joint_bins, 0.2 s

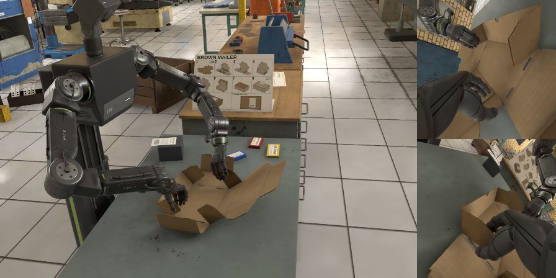R joints 39 50 -75 107 79 -47 -61, 383 -115 58, 15 1 -99, -20 98 -2, 31, tips 12 17 104, 17 61 105, 4 61 106, -11 62 103, -23 64 92. L joints 39 48 -69 100 70 -40 -61, 471 129 66, 37 2 -93, 7 100 5, 32, tips 13 -17 104, 18 -61 105, 4 -61 105, -11 -62 102, -23 -64 92. Torso joints 830. Base. Camera 1020 -1177 900, -38 82 -43, 92 39 -6

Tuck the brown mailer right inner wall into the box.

128 128 128 128 128 128 128 70 128 128 128 128 128 128 128 127 128 128 127 128 128 127 128 128 128 128 128 128 128 128 73 128 128 128 128 128 128 128 129 128 128 129 128 128 129 128 128 128 128 128
